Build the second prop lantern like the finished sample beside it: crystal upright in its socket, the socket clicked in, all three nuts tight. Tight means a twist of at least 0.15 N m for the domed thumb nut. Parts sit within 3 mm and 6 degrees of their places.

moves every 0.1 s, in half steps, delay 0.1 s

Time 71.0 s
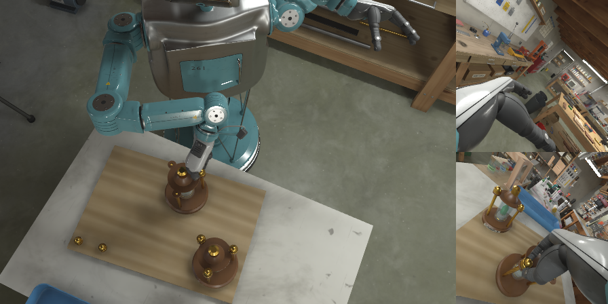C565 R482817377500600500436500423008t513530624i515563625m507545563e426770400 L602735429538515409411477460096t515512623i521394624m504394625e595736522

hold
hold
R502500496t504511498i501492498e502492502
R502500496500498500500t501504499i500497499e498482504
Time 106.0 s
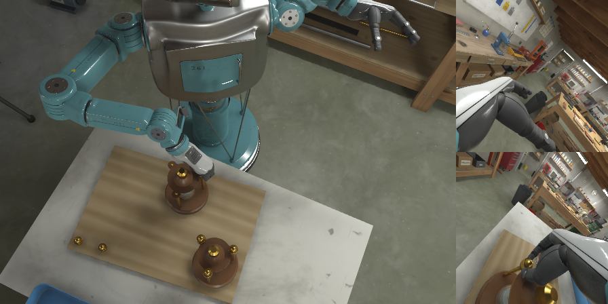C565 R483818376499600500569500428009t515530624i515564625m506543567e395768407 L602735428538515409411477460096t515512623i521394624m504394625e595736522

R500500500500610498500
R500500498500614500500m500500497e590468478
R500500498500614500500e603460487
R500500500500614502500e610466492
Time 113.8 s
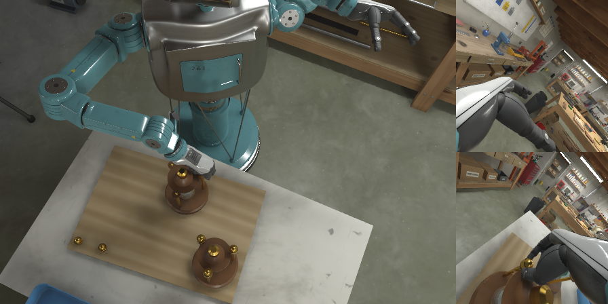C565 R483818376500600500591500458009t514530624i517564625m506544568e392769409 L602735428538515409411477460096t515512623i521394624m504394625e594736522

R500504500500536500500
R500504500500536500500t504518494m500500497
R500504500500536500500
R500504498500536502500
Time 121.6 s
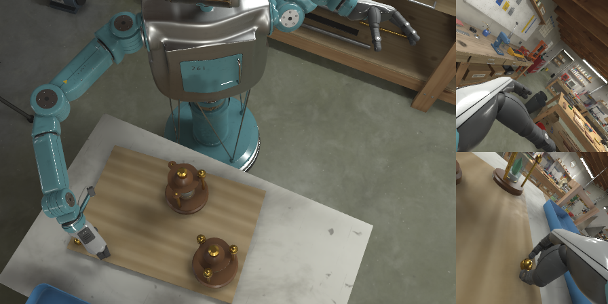C565 R409853330500600500561500421015t515526624i515569625m506544574e378791416 L602735428538515409411477460096t515512623i521394624m504394625e594736522

Rt500504500i500497500
R500492500t500504500i500497500
R500482500t500499500i500497500
R500470500t500502500i500498500
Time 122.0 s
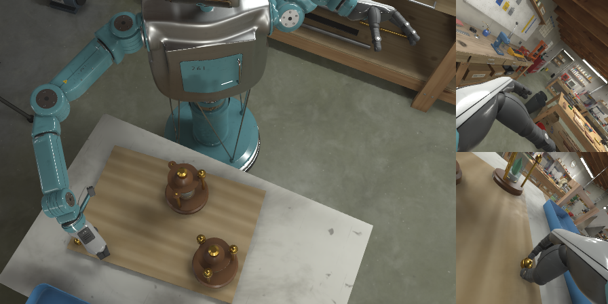C565 R408853330500600500561500421011t515529624i515567625m506544574e378790416 L602735428538515409411477460096t515512623i521394624m504394625e594736522

R500464500t501506498i501494498m500500498
R500464500i501496499m500500497
R500470500t500507499i500495499m500500497e498482502
R500482500t500506499i500495499m500500497e500486500
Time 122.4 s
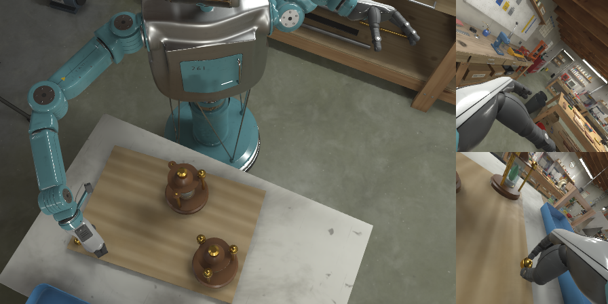C565 R408846330500600500561500421010t515529624i516565625m506544572e377788417 L602735428538515409411477460096t515512623i521394624m504394625e594736522

Rm500500497
Ri501494499m500500497
hold
R502498500500498500500m500500497
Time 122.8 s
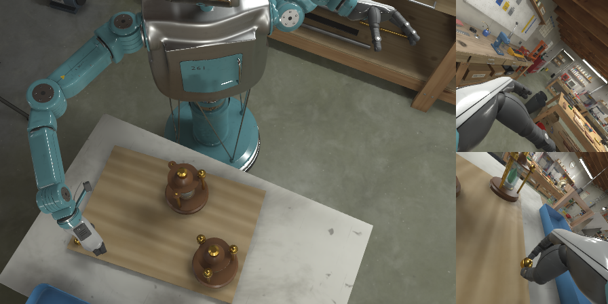C565 R408844330500600500561500421010t515530624i515566625m507544569e377786417 L602735428538515409411477460096t515512623i521394624m504394625e595736522

R511488505500490500500
R519476512500482500500
R532466517500472500500
R541460522500466500500
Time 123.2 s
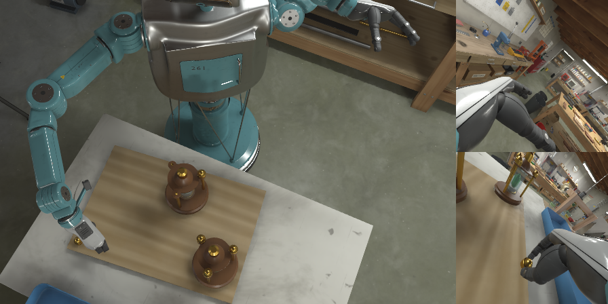C565 R411841331500600500566500425010t515530624i515566625m507544566e377785417 L602735428538515409411477460096t515512623i521394624m504394625e595736522

R547460525500462500500
R547460525500462500500
R547462525500462500500
R547464527500462500500i501493498m500501499
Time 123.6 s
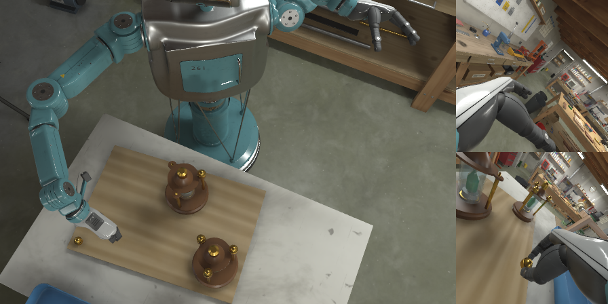C565 R421832337500600500586500448010t515530624i515566625m507544566e379783415 L602735428538515409411477460096t515512623i521394624m504394625e595736522

R549464527502462500500e521484486
R547464527502464500500m500501499e522482483
R549464527500464500500i500495499m500500499e521484488
R549466527500462498500
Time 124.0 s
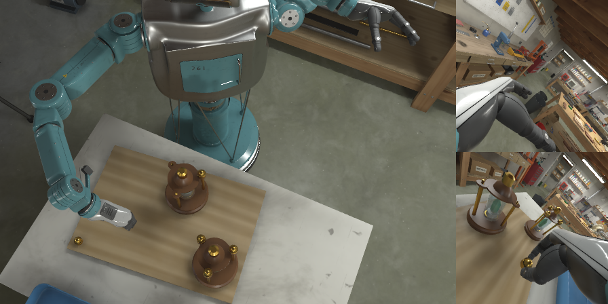C565 R430825342500600500596500471010t515530624i515565625m507545565e382781412 L602735428538515409411477460096t515512623i521394624m504394625e594736522

R549468527502462500500
R551468526502462500500i501495499m500500501
R551468526500464500500
R551470528500464500500
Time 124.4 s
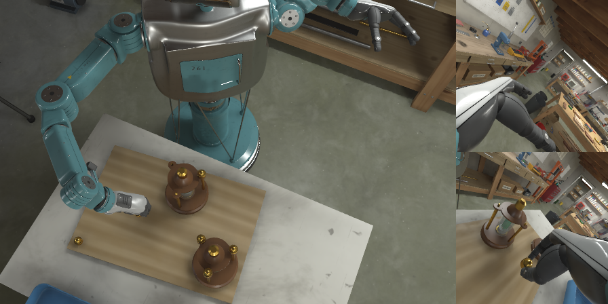C565 R442817349500600500600500502010t515530624i515565625m507545564e390778408 L602735428538515409411477460096t515512623i521394624m504394625e594736522

R551472528500462500500
R553474528502462500500e543482485
R553478528502464500500
R554482530500464500500
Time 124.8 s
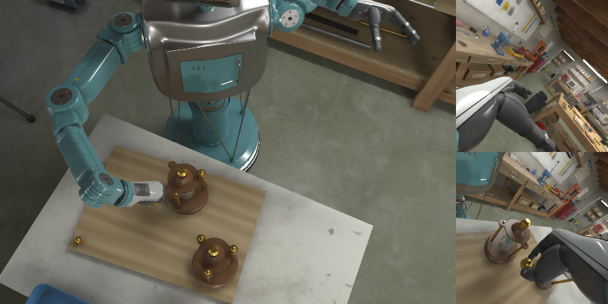C565 R453811355500600500596500529010t515530624i515565625m507545565e399774404 L602735428538515409411477460096t515512623i521394624m504394625e594735522

R553496528500464500500
R549510527500466500500
R532522519500472500500
R515528508500482500500
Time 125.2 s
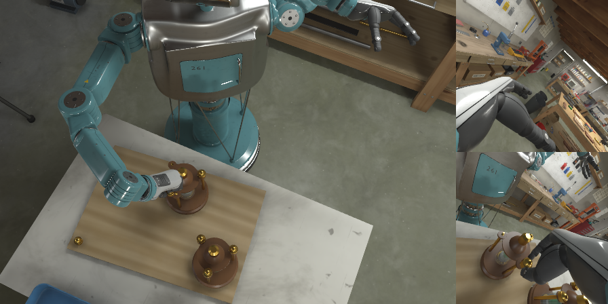C565 R463811360500600500586500550010t515530624i515565625m507545565e406775402 L602735428538515409411477460096t515512623i521394624m504394625e594736522

R504520502500492500500
R500508500
hold
hold
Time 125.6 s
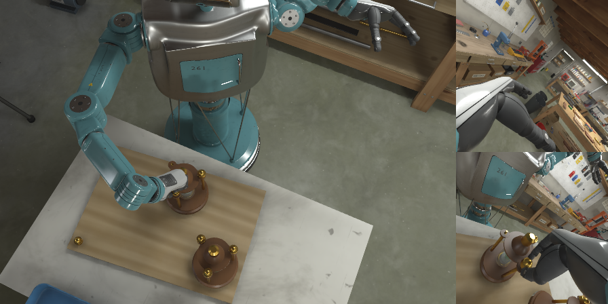C565 R465815361500600500582500558010t515530624i515565625m507545565e408777401 L602735428538515409411477460096t515512623i521394624m504394625e595736522

R500500498
R502502498
R502504500
R500508500
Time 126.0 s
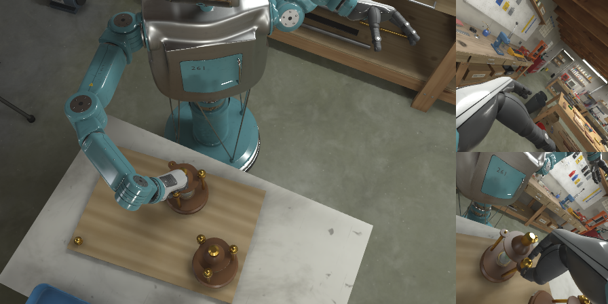C565 R465815361500600500582500557010t515530624i515565625m507545565e408777401 L602735428538515409411477460096t515512623i521394624m504394625e595736522

R500510500
R500510500
R500506500
hold
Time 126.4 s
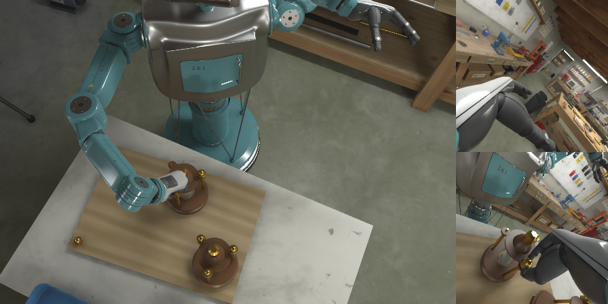C565 R465817361500600500582500557010t515530624i515565625m507545565e408778401 L602735428538515409411477460096t515512623i521394624m504394625e595736522

hold
R500502502
R500502502500508500500
R500502502500548500500e445496516
R500502500500588500500t501507498i501494498
R500500502500608500500t502508498i501493498m500500499e404482543
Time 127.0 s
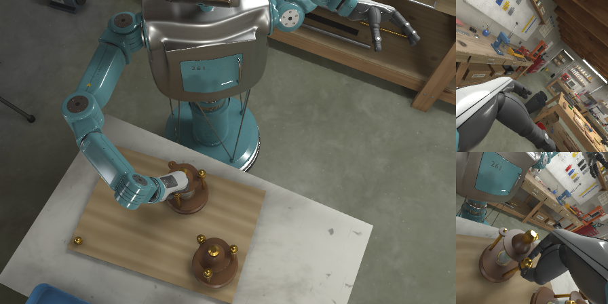C565 R465817361499600500593501537010t514530624i515565625m507545565e398777404 L602735428538515409411477460096t515512623i521394624m504394625e595736522

R500500502500612498500t503509498i501492498
R502500500500604498500t503510498i501490498m500500498e442458541
R502500500500594498500t503512497i501490497
R500500500500588498500t504513497e487448524
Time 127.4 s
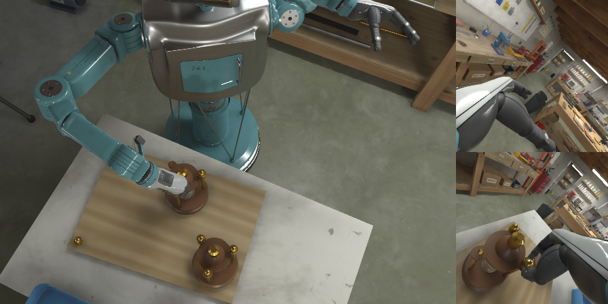C565 R465817361499600500595501469009t514530624i516564625m507545564e387772411 L602735428538515409411477460096t515512623i521394624m504394625e595736522

R500500500500586498500i501490497
R502500500498588498500e512468503
R502500500498596500500e528490485
R502500498500604500500
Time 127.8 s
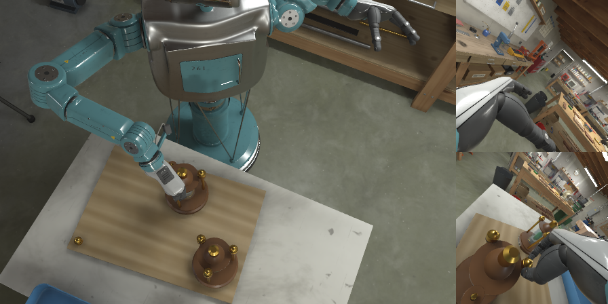C565 R465817361500600500550500413009t514530624i515564625m507545563e388763413 L602735428538515409411477460096t515512623i521394624m504394625e594736522

R502500498498576500500
R502500498498534500500
hold
hold
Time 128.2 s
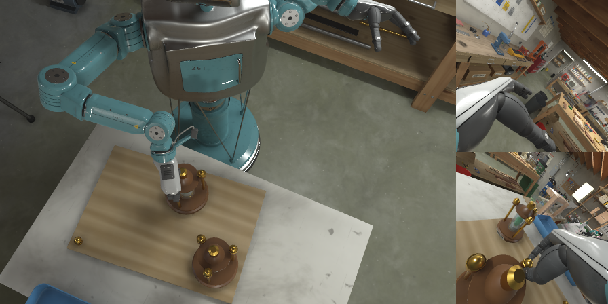C565 R465817361501600500509500400009t514530624i515563625m507545563e393761410 L602735428538515409411477460096t515512623i521394624m504394625e594736522

Rt504511497i501492498
R502500498500496502500t502505499i501497499
R500500498500490502500t500499500i500501500
R500500498500480500500t500499500i500501500
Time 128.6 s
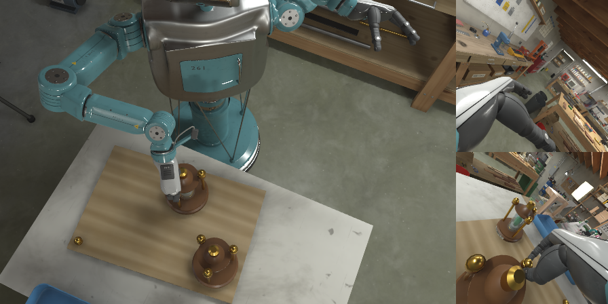C565 R465817361500600500511500401010t514529624i515564625m507545563e393761410 L602735428538515409411477460096t515512623i521394624m504394625e594736522

R500500498500448500500t500499500i500502500
R502502500500416500500t500498500i500502500
R500500500500404500500t500498500i500502500
R500500498500404498500t500498500m500500501e477526507
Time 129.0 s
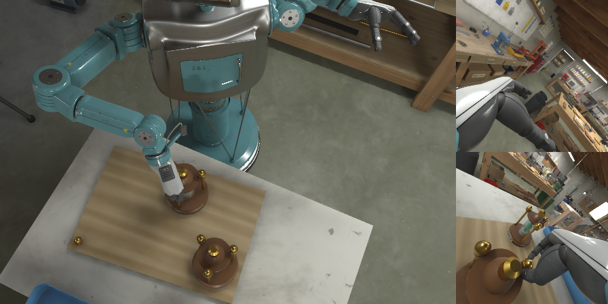C565 R465817361500600500544501410013t514527625i515566625m507545563e387765412 L602735428538515409411477460096t515512623i521394624m504394625e595736522

R500498498500406498500t501498500m500499505
R500498498500408498500i500501500m500498507e506558483
R500500500500406500500m500499507e529568469
R500504500500400500500i500501500m500499504
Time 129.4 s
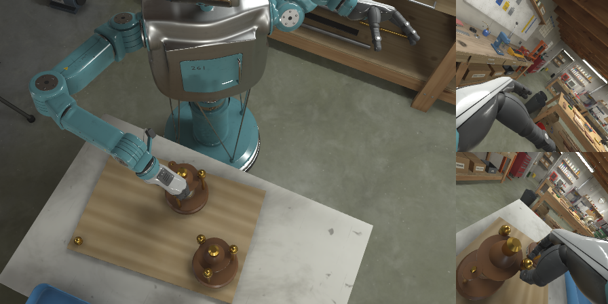C565 R465817361500600500594500467016t514525625i515568625m507543568e387777410 L602735428538515409411477460096t515512623i521394624m504394625e595736522

R502500502500394500500m500500502
R502500502500390500500m500500502
R500500502500398500500
R500500502500438500500m500500502
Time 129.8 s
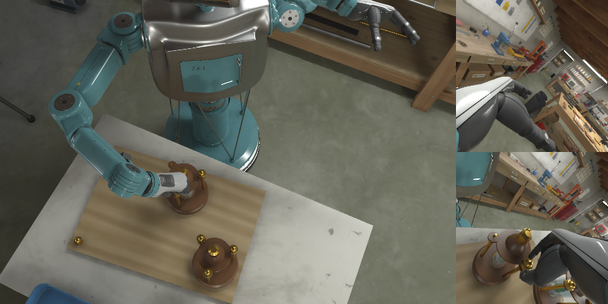C565 R465817361501600500591499542016t514525625i515569625m507542572e405781401 L602735428538515409411477460096t515512623i521394624m504394625e594736522

R500500500m499501502
hold
R500500500498500502500
hold
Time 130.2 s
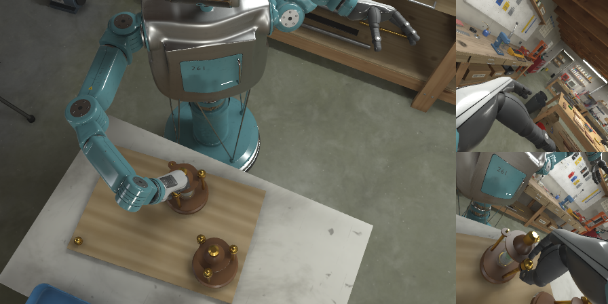C565 R465817362501600501582499557016t514525625i515569625m506543574e408781401 L602735428538515409411477460096t515512623i521394624m504394625e594736522

hold
Rt501504500i500498500
Rt501506500i500496500
hold
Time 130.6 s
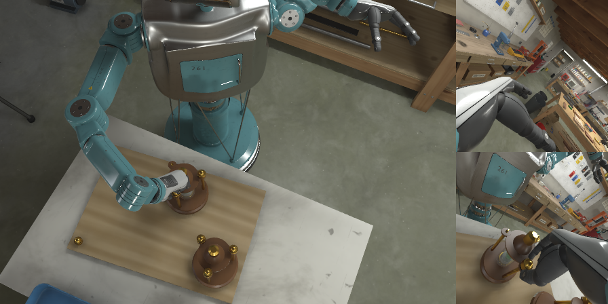C565 R465817362500600500582500558014t515526625i515568625m506543574e408781401 L602735428538515409411477460096t515512623i521394624m504394625e594736522

Rt500502500i500496500
R500500500t500499500i500496500
Ri500496500
Rt500503499i500499499
Rt501508498i501495498m500500499
Rt501513497i501490497m500500497
Rt501514497i501488497
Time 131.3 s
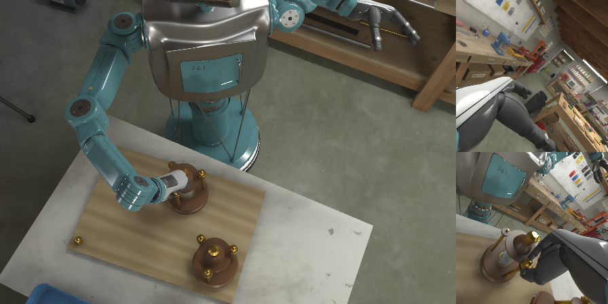C565 R465817361500600500582500558009t515529624i516563625m506543573e408781401 L602735428538515409411477460096t515512623i521394624m504394625e594736522

R500500500500510500500m500500497e488492503
R500500498500550500500m500500497e444494518
R500500498500592500500t501513496m500500497
R498500498500612500500m500500497
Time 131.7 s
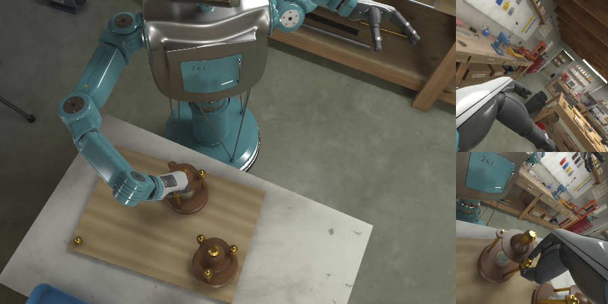C565 R465817361500600500593500536008t515530625i515563625m506544570e403780402 L602735428538515409411477460096t515512623i521394624m504394625e594736522

R498500498500612500500e417478546
R500500498500606498500m500500497
R500500498500600498500
R500500498498596498500i502488496m500500497
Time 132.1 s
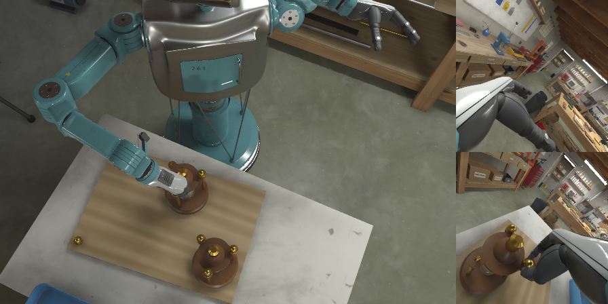C565 R465817361499600500591501458008t515530624i515563625m506544566e386777410 L602735429538515409411477460096t515512623i521394624m504394625e594736522

R500500498500594500500
R498500498500598500500m500501498e519480492
R498500498500606500500
R500500498498594498500
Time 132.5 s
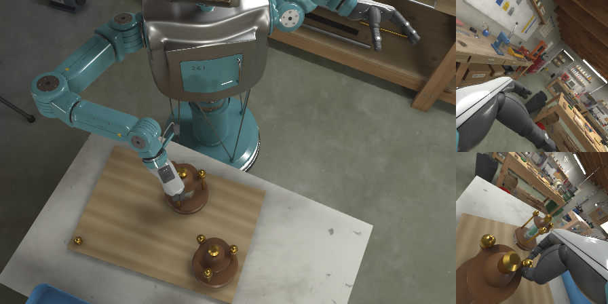C565 R465817361500600501532501405009t515530624i516563625m506544563e388770410 L602735428538515409411477460096t515512623i521394624m504394625e594735522

R500500498498554498500
hold
hold
hold
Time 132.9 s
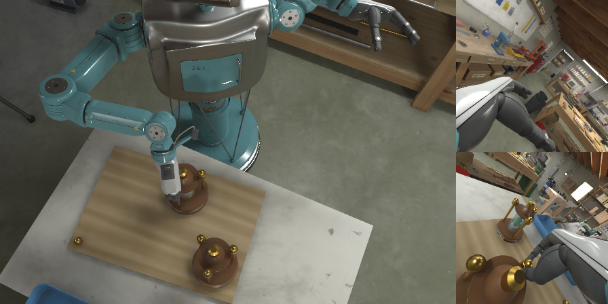C565 R465817361501600500509499400009t515530624i516563625m506545563e392769408 L602735428538515409411477460096t515512623i521394624m504394625e594735522

Rt501508498i501494498
Rt500501500i500499500
R500500498500492500500t500499500i500501500
R500500498500478500500t500499500i500502500
R500502500502444500500t500499500i500502500
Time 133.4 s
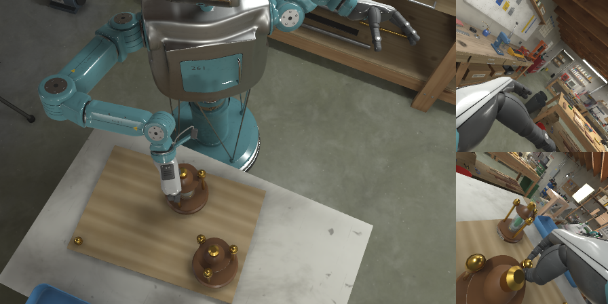C565 R465817361500600499513499401012t515527625i516564625m506545563e392769408 L602735428538515409411477460096t515512623i521394624m504394625e594736522

R500502500502412500500t500498500i500503500
R500500500500400500500i500502500
R500498500500400498500i500501500
R500498500500402498500t500499500m500499503
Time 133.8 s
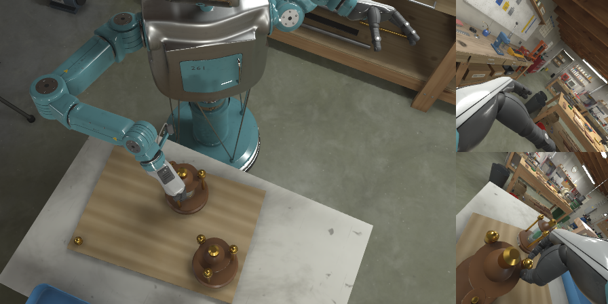C565 R465818361499600500574501433015t515526625i516567625m506545563e384775412 L602735428538515409411477460096t515512623i521394624m504394625e594736522

R502500500500404498500i500501501m500500506
R502500500500402500500m500500506
R500500500500396500500i499501500m500500504
R500500502500390500500m500501503
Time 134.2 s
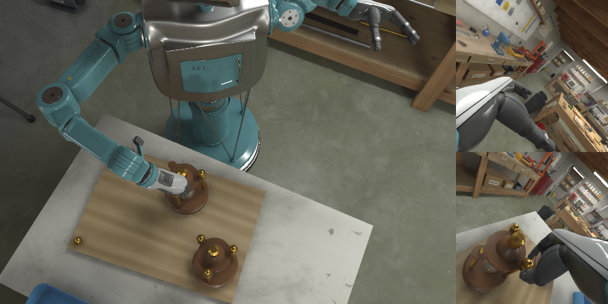C565 R465817361499600500599501490016t515525625i516568626m506544569e388780409 L602735428538515409411477460096t515512623i521394624m504394625e594736522

R502502502500390500500i500501500m500500502
R502500502500410500500m500500502e589494470
R500500502500452500500m500500502
Rm500500502
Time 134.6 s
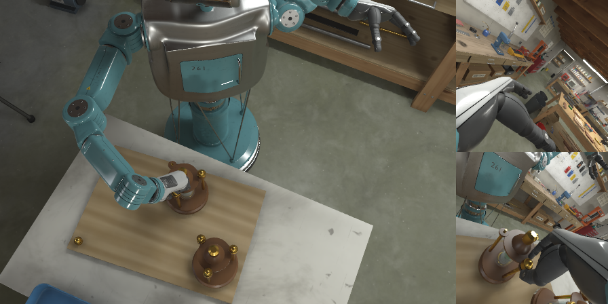C565 R466817362501600501583499556016t515525625i515569626m506544572e406782401 L602735428538515409411477460096t515512623i521394624m504394625e594736522

R498500500m500500502
hold
Rt500506500i500494500
hold
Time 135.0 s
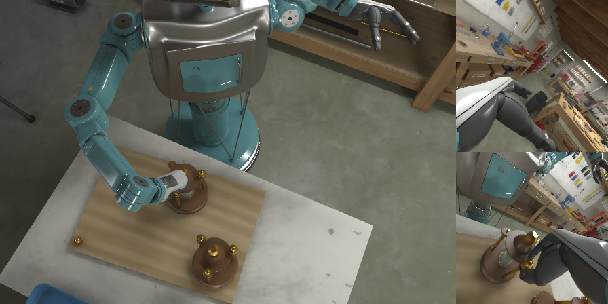C565 R465817362500600500582500557015t515526625i516568626m506544574e408781401 L602735428538515409411477460096t515512623i521394624m504394625e594736522

Rt500506500i500494500
Rt500502499i500497499
Rt501506498i501493498
Rt501511497i501489497m500500497
Rt502515496i502486496
Rm500500497
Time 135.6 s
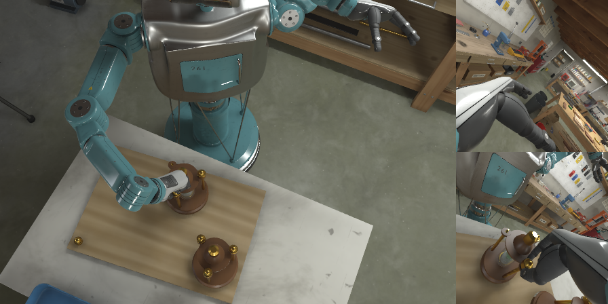C565 R465817362500600500582500557010t515529624i515564626m506544572e408781401 L602735428538515409411477460096t515512623i521394624m504394625e594736522

R500500498500520500500t501514496m500500497
R500500498500564500500m500500497
R500500498498600500500m500500497e401496537
R498500498500612500500
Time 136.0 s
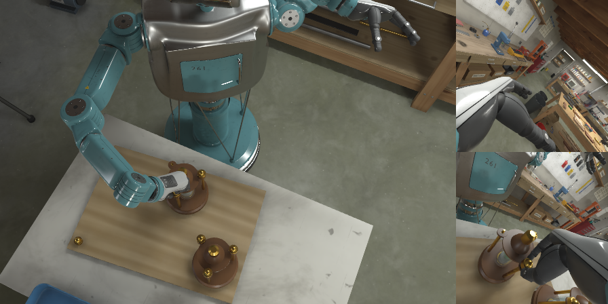C565 R465818361499600500595501530009t514529624i516563626m506544568e396781405 L602735428538515409411477460096t515512623i521394624m504394625e594736522

R500500498500610498500m500500497
R500500498500604498500
R498500498500598498500e467464526
R498500500500594500500t503514496m500500497
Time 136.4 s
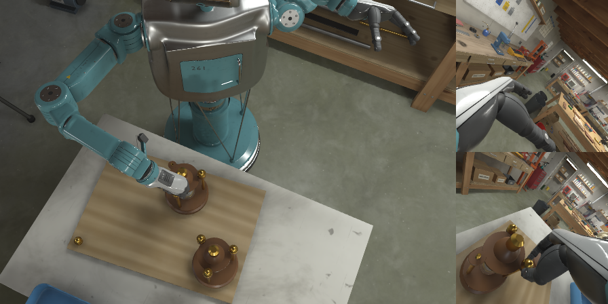C565 R465818361499600500592501462009t514529624i516563625m506544566e386778410 L602735428538515409411477460096t515512623i521394624m504394625e594736522

R500500500500594500500e506480499
R500500498500600500500
R500500498500608500500
R500498498498584500500
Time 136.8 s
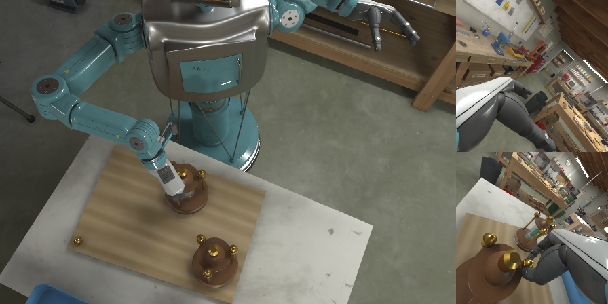C565 R465818361500600501546501411009t514530624i516563626m507544563e386773411 L602735428538515409411477460096t515512623i521394624m504394625e594736522

R500498498498542498500
hold
Rt504514496m500501500
Rt504513497
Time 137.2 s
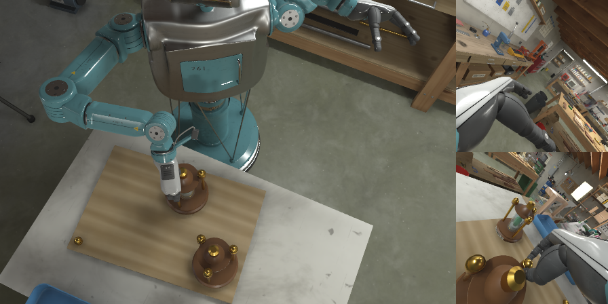C565 R465818361501600500509500400009t514529624i516563625m507544563e392771408 L602735428538515409411477460096t515512623i521394624m504394625e594736522

Rt501506499i500494499
R500500500500498500500t499500500i500501500m500499500
R500500500500494500500t499500500
R500500500500488500500t500499500i500502500
